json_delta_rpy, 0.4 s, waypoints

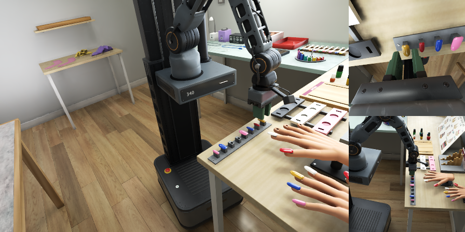R 435 102 853, 0 0 -100, 21 -98 0, 23. Base. Camera 913 -390 1271, -81 28 -51, 41 90 -15

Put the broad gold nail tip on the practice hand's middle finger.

{"arm": {"position": {"x": -1.2, "y": 0.5, "z": -20.2}, "rotation": {"roll": 0.0, "pitch": 0.0, "yaw": -0.3}}, "base": {"forward": 0.1, "left": 0.0, "turn_left": 0.0}}
